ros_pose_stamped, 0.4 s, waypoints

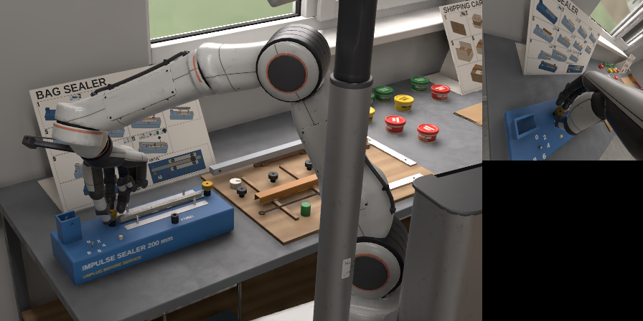R 527 327 103, -1 -1 -100, 77 -63 -1, 25, tips 21 43 177, 34 89 178, 9 90 178, -14 57 94, -30 56 84. Base. Camera -729 631 887, 80 -39 -47, -43 -90 1
pose: {position: {x: 0.5268, y: 0.3272, z: 0.1029}, orientation: {x: 0.903, y: 0.429, z: -0.008, w: 0.000}}
gripper: {position: 0.0251}
thumb: {thumb_x: 0.0209, thumb_y: 0.0433, thumb_z: 0.1766}
index: {index_x: 0.0340, index_y: 0.0891, index_z: 0.1778}
middle: {middle_x: 0.0087, middle_y: 0.0903, middle_z: 0.1783}
ring: {ring_x: -0.0138, ring_y: 0.0572, ring_z: 0.0938}
little: {little_x: -0.0303, little_y: 0.0555, little_z: 0.0843}
base: {forward: 0.0000, left: 0.0000, turn_left: 0.000}

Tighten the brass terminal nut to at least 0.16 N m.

pose: {position: {x: 0.5239, y: 0.3256, z: 0.1040}, orientation: {x: 0.683, y: 0.730, z: -0.004, w: 0.001}}
gripper: {position: 0.0249}
thumb: {thumb_x: 0.0204, thumb_y: 0.0425, thumb_z: 0.1766}
middle: {middle_x: 0.0087, middle_y: 0.0898, middle_z: 0.1783}
ring: {ring_x: -0.0138, ring_y: 0.0572, ring_z: 0.0940}
little: {little_x: -0.0300, little_y: 0.0555, little_z: 0.0843}
base: {forward: 0.0001, left: 0.0000, turn_left: 0.000}
